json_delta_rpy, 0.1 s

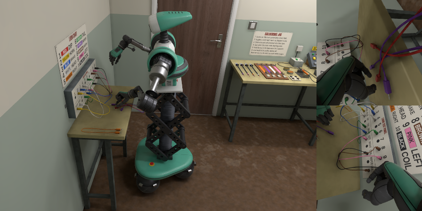R 424 -210 1028, 27 -22 -94, 60 80 -1, 10, tips 15 29 124, 15 64 126, 6 44 74, -10 40 66, -22 39 59. L 350 116 834, 68 31 -67, -41 91 1, 10, tips 15 -29 124, 15 -65 126, 6 -44 74, -10 -40 66, -21 -39 60. Base. Camera 35 1625 1768, 1 -85 -52, -100 -3 4

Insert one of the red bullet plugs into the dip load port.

{"right": {"position": {"x": -4.3, "y": -9.1, "z": -4.9}, "rotation": {"roll": 1.7, "pitch": 1.4, "yaw": -0.7}}, "left": {"position": {"x": 0.0, "y": -0.3, "z": -0.5}, "grip": 0.11}}
